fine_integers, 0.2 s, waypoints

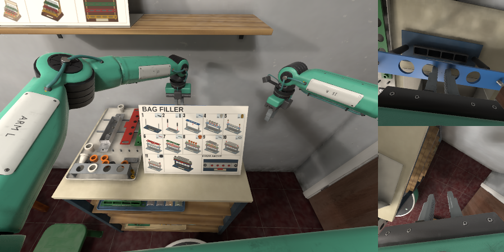R 616 -418 158, 1 0 -100, 53 -85 0, 27. L 729 -9 151, 0 0 -100, -11 -99 0, 14. Base. Camera 137 -9 628, 69 -6 -72, -8 -100 0
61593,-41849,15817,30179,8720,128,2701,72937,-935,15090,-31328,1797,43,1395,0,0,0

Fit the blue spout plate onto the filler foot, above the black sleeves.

61638,-41790,15855,30173,8721,123,2701,72991,-942,14874,-31396,1895,47,29,22,-78,3
